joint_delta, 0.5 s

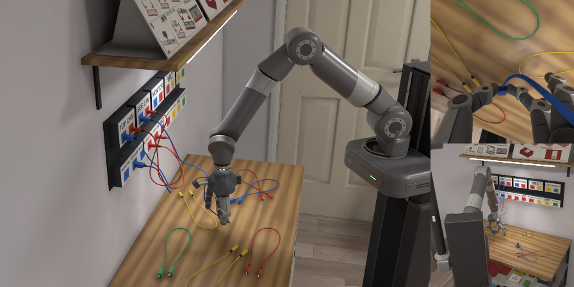R joints 20 45 3 103 -9 37 70, 576 -159 866, 0 4 -100, -16 -99 -4, 13, tips 0 -18 175, 30 95 177, 0 17 178, -30 95 176. Torso joints 826. Base. Camera 1164 1232 1852, -34 -84 -42, -93 37 1

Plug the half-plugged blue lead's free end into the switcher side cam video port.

R513392532589452473385487t500530484i500501500m500453471r500500500 B500500500
